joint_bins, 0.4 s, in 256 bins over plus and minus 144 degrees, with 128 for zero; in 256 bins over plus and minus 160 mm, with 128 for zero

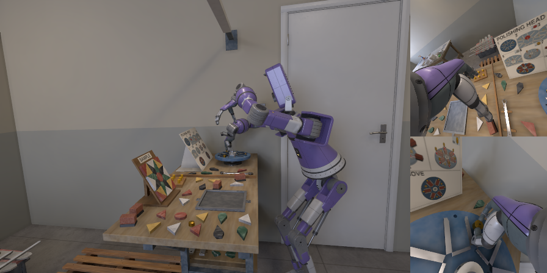R joints 95 83 -72 123 54 -109 124, 392 -443 73, 0 0 -100, 2 -100 0, 10, tips 17 29 107, 18 64 108, 7 45 62, -10 44 55. L joints 134 4 -62 92 66 -115 77, 479 -79 343, 0 0 -100, -100 0 0, 96, tips 15 12 123, 21 -106 124, 4 -106 125, -13 -107 122. Torso joints 394. Base. Camera 821 1398 480, -13 -98 -15, -99 14 -5

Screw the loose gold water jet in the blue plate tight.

127 134 128 132 125 139 116 39 128 122 130 127 136 130 128 128 128 128 128 128 128 128 128 128 128 128 128 255 128 128 128 128 128 128 128 128 128 128 128 128 128 128 128 128
